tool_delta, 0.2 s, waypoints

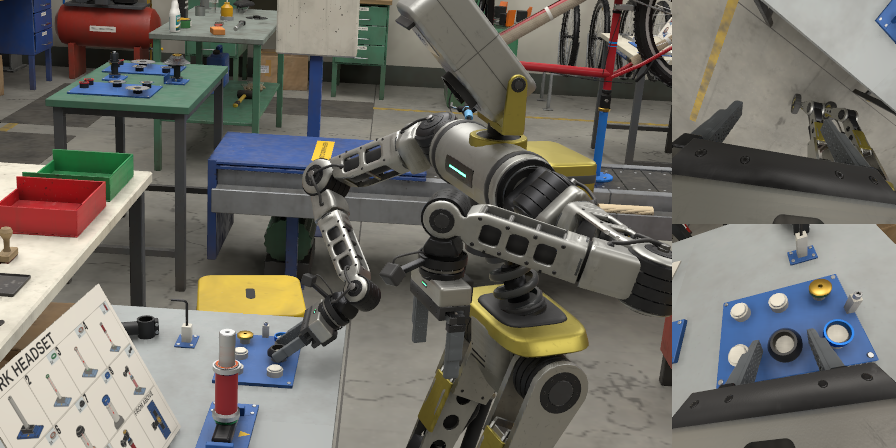R -70 909 1914, -77 64 5, 6 0 100, 63. L 172 630 1339, 0 100 0, -29 0 96, 110. Base. Camera 1662, 1 31 95, 100 -5 0

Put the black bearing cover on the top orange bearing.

R501500500500500500460 B500500500
